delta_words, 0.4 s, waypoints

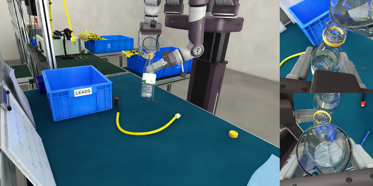R 51 171 938, -2 100 9, -97 0 -24, 81. L 57 253 857, -89 46 -3, 17 38 91, 57. Camera 425, 1 40 92, 100 -3 0

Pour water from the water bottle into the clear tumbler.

R left 1 up 1 tipaway 0 close 10 L up 1 away 1 tipaway 0 close 13
